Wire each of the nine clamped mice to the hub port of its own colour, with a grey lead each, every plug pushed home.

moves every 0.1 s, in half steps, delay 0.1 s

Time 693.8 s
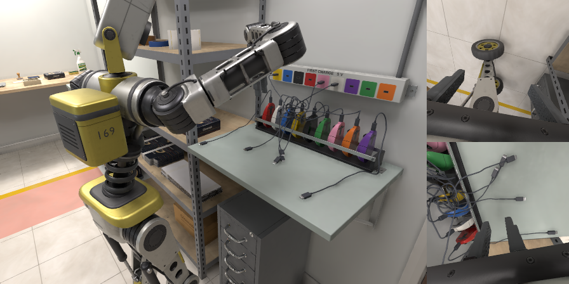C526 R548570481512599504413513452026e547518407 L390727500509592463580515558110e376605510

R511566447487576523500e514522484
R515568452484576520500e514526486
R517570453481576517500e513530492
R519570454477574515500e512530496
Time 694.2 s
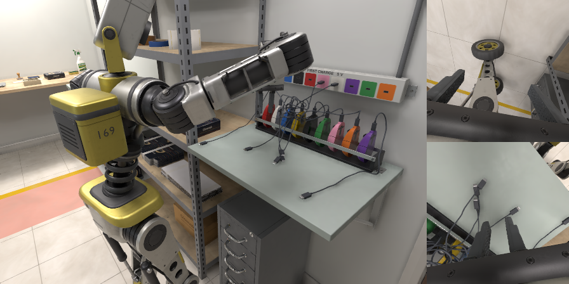C526 R551587469493599489401495514026e550524404 L390727500509592463580515558110e376605510

R519570454474574512500e510530502
R520572456471572509500e508532507
R526582456473564505500
R531588460475554504500e512556507
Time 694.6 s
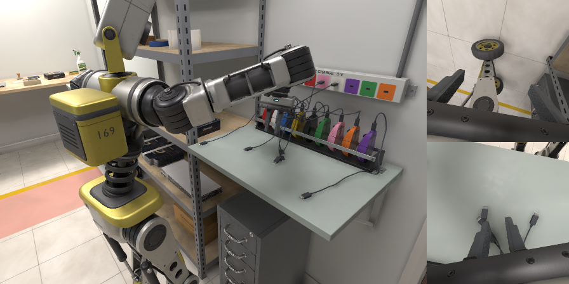C526 R556602461479595477418496558026e552531405 L390727500509592462580515558110e376605510

R529576472484532503500e510552508
R524554485494512500500
R513526494
R504508499
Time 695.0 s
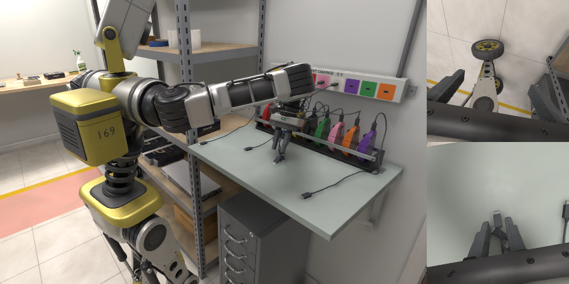C526 R561614456475593474428500570026e553539406 L390727500509592463580515558110e376605510

hold
hold
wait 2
R499510497499502502497
R498520495
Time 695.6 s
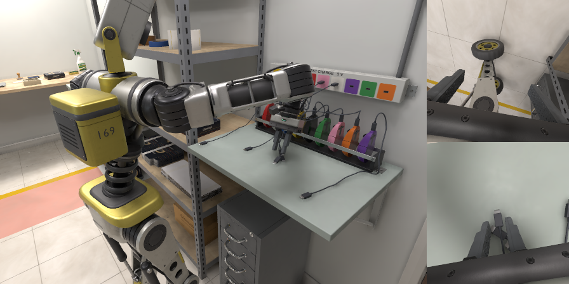C526 R561615456474593474429500570026e553540406 L390727500509592462580515558110e376605510

R496526494497502503500
R495526496
R495524496499502502500
R497520497
